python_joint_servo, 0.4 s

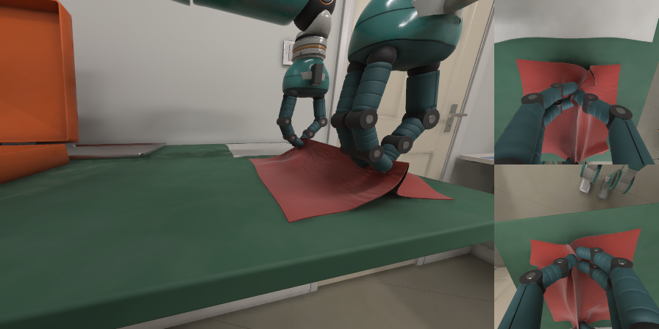R joints 122 60 -79 123 105 -85 -22, 387 -84 947, 0 0 -100, -36 93 0, 0, tips 0 -7 143, 12 7 144, -12 7 145. L joints 126 32 -87 70 -73 87 -5, 553 -21 946, 0 1 -100, 36 -93 -1, 0, tips 0 4 142, 12 -7 145, -12 -8 144. Torso joints 404. Base. Head 12 14. Camera 190 19 982, 95 19 -25, 20 -98 0
right.servo_j([2.130, 1.045, -1.383, 2.147, 1.835, -1.476, -0.383])
right.gripper.move(0.000)
right.move_thumb(0.000, -0.007, 0.143)
right.move_index(0.012, 0.007, 0.144)
right.move_middle(-0.012, 0.007, 0.145)
left.servo_j([2.205, 0.562, -1.519, 1.220, -1.280, 1.513, -0.094])
left.gripper.move(0.000)
left.move_thumb(0.000, 0.004, 0.142)
left.move_index(0.012, -0.007, 0.145)
left.move_middle(-0.012, -0.008, 0.144)
torso.move(0.404)
base.move(0.000, 0.000, 0.000)
head.move(0.202, 0.248)

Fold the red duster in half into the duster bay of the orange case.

right.servo_j([2.189, 1.049, -1.336, 2.110, 1.916, -1.544, -0.389])
right.move_thumb(0.000, 0.013, 0.131)
right.move_index(0.012, -0.005, 0.138)
right.move_middle(-0.012, -0.011, 0.137)
left.servo_j([2.254, 0.573, -1.490, 1.190, -1.248, 1.577, -0.112])
left.move_thumb(0.000, -0.013, 0.131)
left.move_index(0.012, 0.010, 0.137)
left.move_middle(-0.012, 0.004, 0.138)
